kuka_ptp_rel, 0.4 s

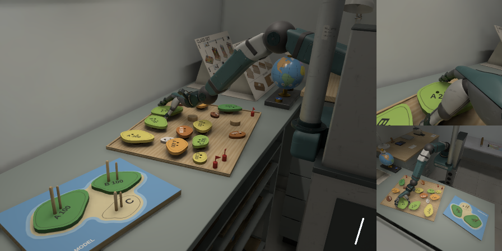R joints -80 68 71 -23 50, 167 785 31, -36 62 -70, 74 64 19, 96, tips 15 -13 122, 21 103 125, 4 108 125. Torso joints 598. Base. Camera -916 75 541, 80 43 -40, 49 -87 3

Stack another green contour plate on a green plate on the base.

GRIP(78.6)
SET_thumb({thumb_x 0.0, thumb_y 13.4, thumb_z 3.5})
SET_index({index_x 0.2, index_y -8.5, index_z 1.0})
SET_middle({middle_x 0.4, middle_y -6.8, middle_z 0.9})
